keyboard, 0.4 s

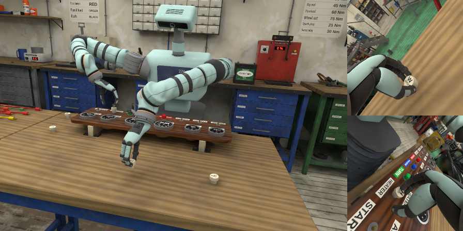R -282 288 1034, 0 100 0, 99 0 -17, 35, tips 13 15 104, 20 63 105, 5 63 105. L -104 340 610, 0 100 0, 36 0 93, 19, tips 13 -25 104, 20 -56 105, 6 -56 105. Base. Camera 390, 2 30 95, 100 -6 0

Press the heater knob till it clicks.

R> a1 f15 s1 x1 L> x15
